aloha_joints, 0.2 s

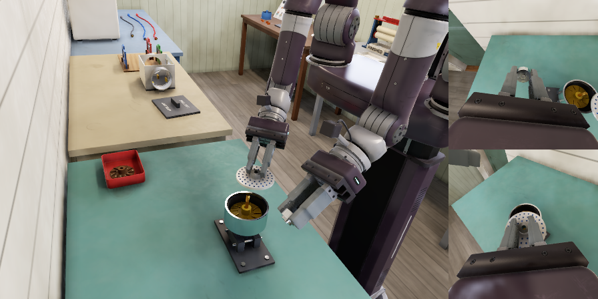R joints -16 4 85 82 154 46 4, 444 -5 183, 64 51 -57, 63 -78 1, 23. L joints 0 19 47 108 0 -48 162, 519 191 235, 82 0 -58, -17 -95 -25, 27. Torso joints 822. Base. Camera 863 479 620, -48 -71 -52, -85 53 6
[0.005, 0.330, 0.812, 1.883, -0.003, -0.839, 2.835, 0.29, -0.281, 0.071, 1.477, 1.428, 2.691, 0.811, 0.077, 0.24, 0.822, 0.000, 0.000, 0.000]

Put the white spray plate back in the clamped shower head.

[0.005, 0.330, 0.812, 1.882, -0.003, -0.839, 2.835, 0.01, -0.318, 0.146, 1.432, 1.339, 2.709, 0.755, 0.103, 0.00, 0.822, 0.000, 0.000, 0.000]
